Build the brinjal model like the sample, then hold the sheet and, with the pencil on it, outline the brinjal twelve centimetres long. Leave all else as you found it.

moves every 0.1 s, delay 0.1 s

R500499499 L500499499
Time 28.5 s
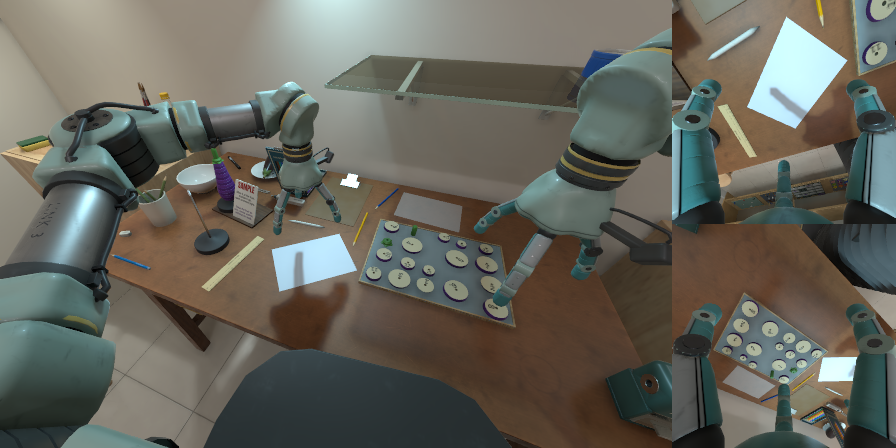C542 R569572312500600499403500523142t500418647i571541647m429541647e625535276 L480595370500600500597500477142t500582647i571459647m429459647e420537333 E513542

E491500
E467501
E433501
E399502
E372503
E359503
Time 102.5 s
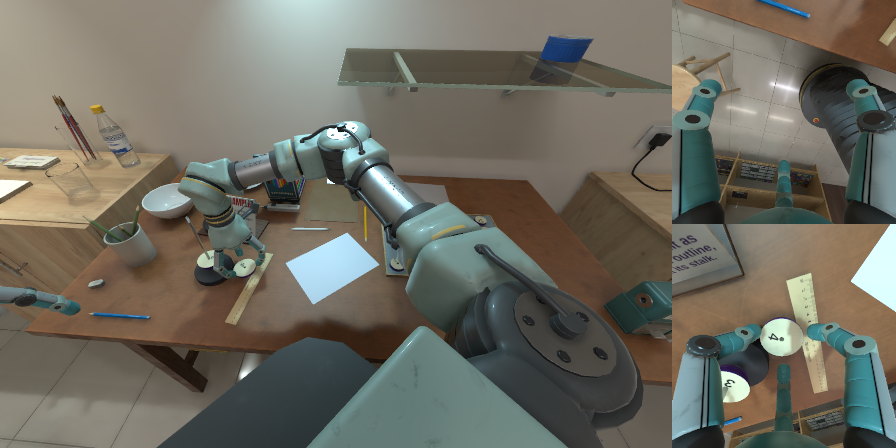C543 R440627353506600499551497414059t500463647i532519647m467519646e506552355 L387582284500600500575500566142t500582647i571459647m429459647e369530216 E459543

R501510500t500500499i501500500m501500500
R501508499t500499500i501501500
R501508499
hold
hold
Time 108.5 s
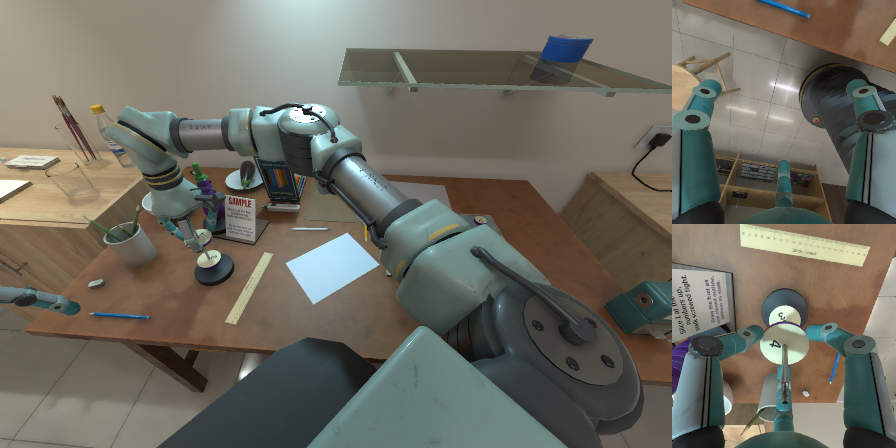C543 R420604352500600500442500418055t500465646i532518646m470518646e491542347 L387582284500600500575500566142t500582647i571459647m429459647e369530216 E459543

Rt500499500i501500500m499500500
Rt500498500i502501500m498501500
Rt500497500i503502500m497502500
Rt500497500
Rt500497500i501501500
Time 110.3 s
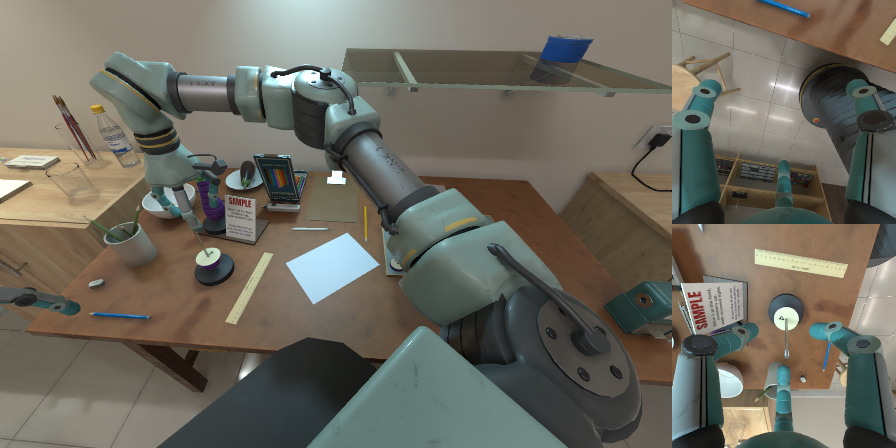C543 R427582352500600500442500418066t500459646i535521646m464520646e498529349 L387582284500600500575500566142t500582647i571459647m429459647e369530216 E459543

R572473502e565489518
R576484502e569496517
R578490503e571500514
R578495502
R579498502
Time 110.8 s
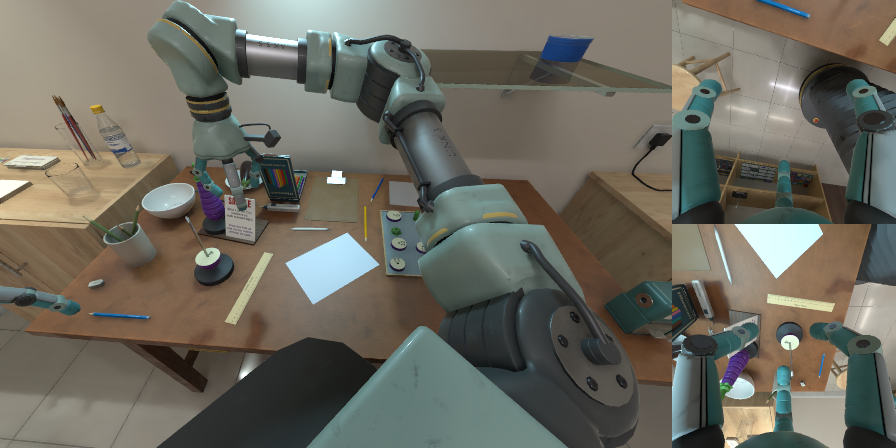C543 R454571353499600501442500418066t500459646i535521646m464520646e524523355 L387582284500600500575500566142t500582647i571459647m429459647e369530216 E459543

R578502502
R577507503
R576514503
R574521503
R572527504
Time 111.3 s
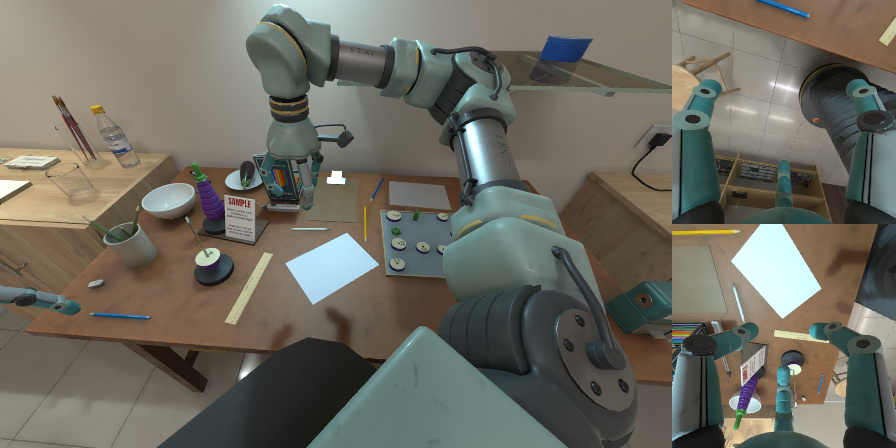C543 R484573355499600500442500418066t500459646i535521646m464520646e554527356 L387582284500600500575500566142t500582647i571459647m429459647e369530216 E459543

R570531504
R569534505
R568536506
R567536507
R567536508
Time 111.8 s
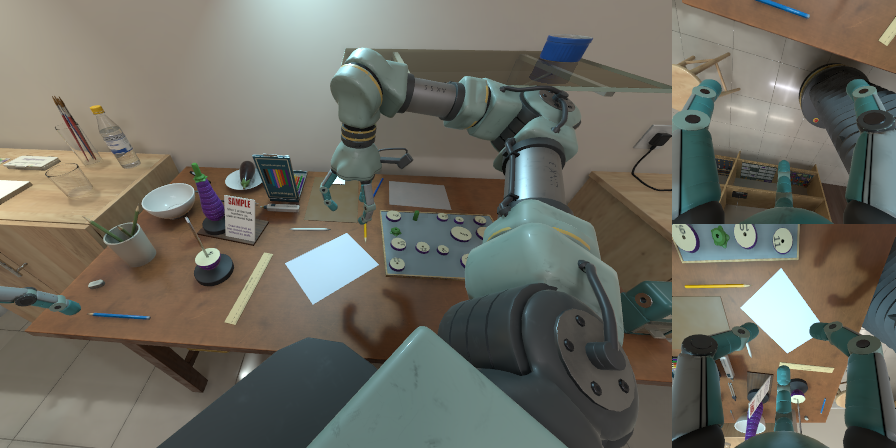C543 R512585357499600500442500418066t500459646i535521646m464520646e581539349 L387582284500600500575500566142t500582647i571459647m429459647e369530216 E459543

R567535509
R568535509
R568534511
R568533512
R569531514e534522459
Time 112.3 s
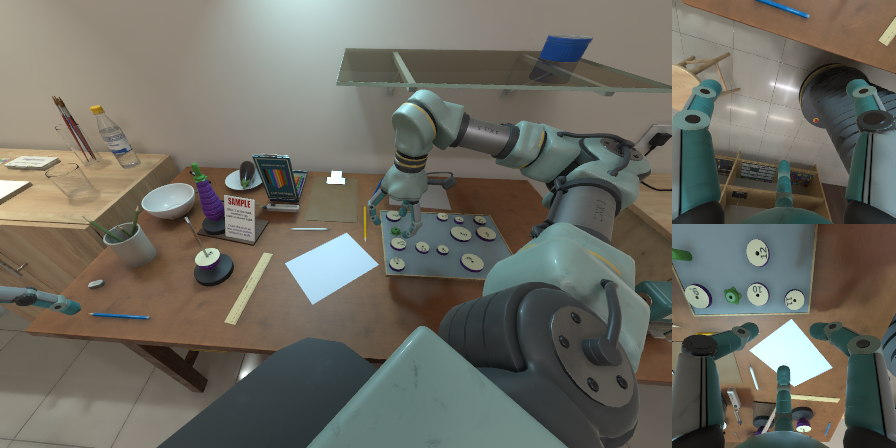C543 R538600361499600500442500418066t500459646i535521646m464520646e603551334 L387582284500600500575500566142t500582647i571459647m429459647e368530216 E459543

R569529515e529521461
R570526518
R569522522
R569517526
R569512531e507502488
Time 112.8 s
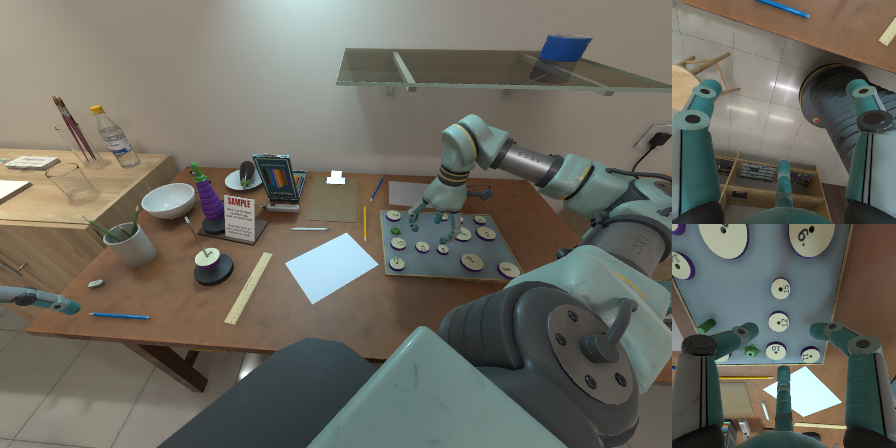C543 R565611368499600500442499418066t500459646i535521646m464520646e615559318 L387582284500600500575500566142t500582647i571459647m429459647e368530216 E459543

R567509534e502499497
R562508534e498499504
R548514527e496501507
R531518517
R515516508
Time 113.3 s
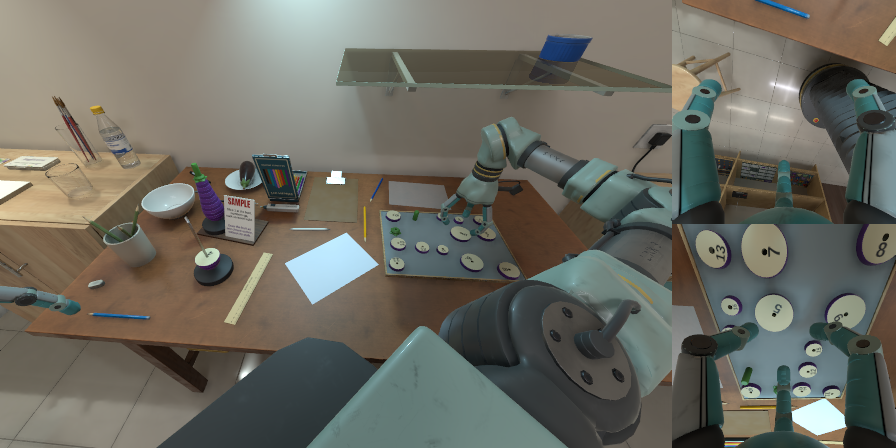C543 R590617381499600500442499418066t500459646i535521646m464520646e616559315 L387582284500600500575500566142t500582647i571459647m429459647e368530216 E459543

hold
hold
R500499499
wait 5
R499498498
hold
R499498498
hold
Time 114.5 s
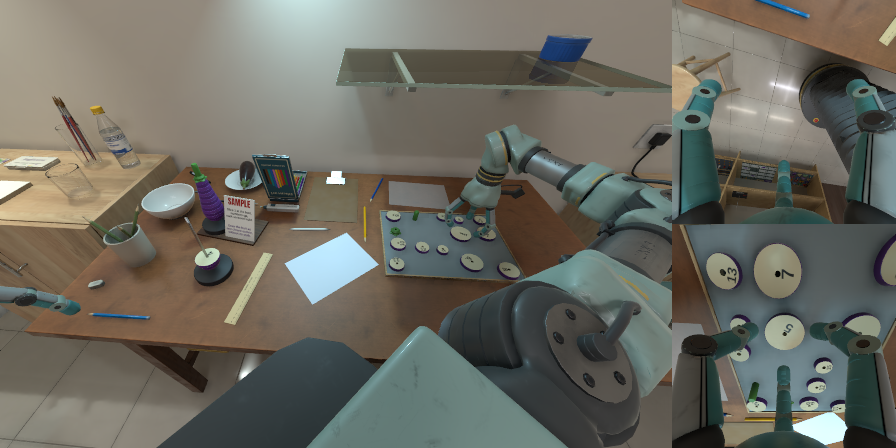C543 R594621383500600500442500418066t500459646i535521646m464520646e616560316 L387582284500600500575500566142t500582647i571459647m429459647e368530216 E459543

hold
R498506498
R497514498t500504500i497498500m503499500
R497518498t500502500
R498517499500500499500t500504499i495497499m505497499
R500513499t500501500i499499500m501500500
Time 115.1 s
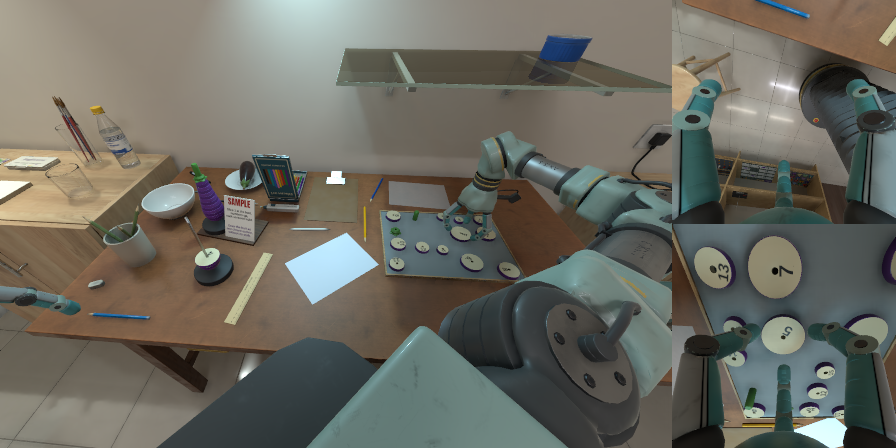C543 R593625383500600500442500418061t500461646i533519646m466519646e616560316 L387582284500600500575500566142t500582647i571459647m429459647e368530216 E459543

R500509499t500504500i496497500m504498500
R500508499500500500500t500500501i500500501m500500501
R500507499t500502500i496498500m504498500
R500506498t500499500i502501500m499500500
hold
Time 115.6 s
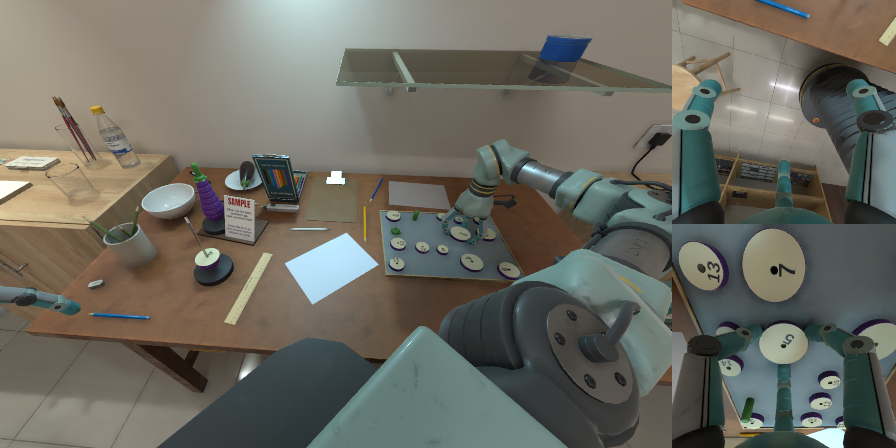C543 R593629383500600500442500418056t500463647i531518646m469518646e615561317 L387582284500600500575500566142t500582647i571459647m429459647e368530216 E459543

Rt500503500i497499500m502499500
Rt500505500i494498500m504498500
Rt500505499
Ri494497499
Rm505498499
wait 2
R501498499
R501494499
R501489499
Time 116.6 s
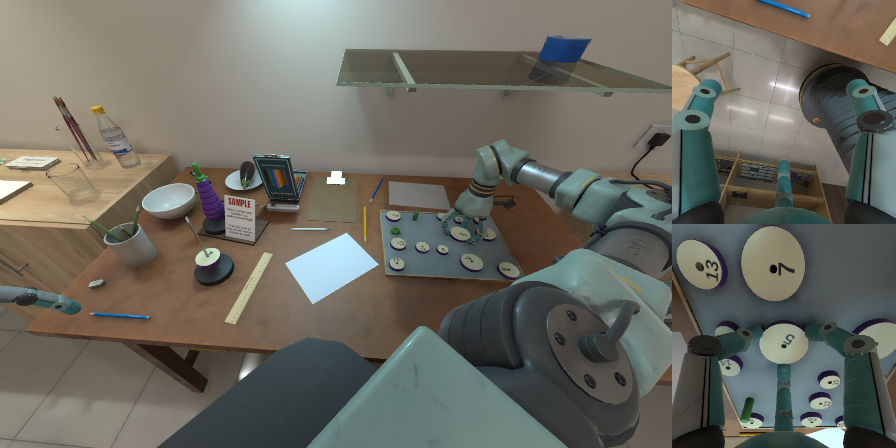C543 R593630383500600500442500418055t500464646i531517646m470517646e615561317 L387583284500600500575500566142t500582647i571459647m429459647e368530217 E459543

R501482499
R499472498
R496464496
R486465492e500496501
R474470488e499498502
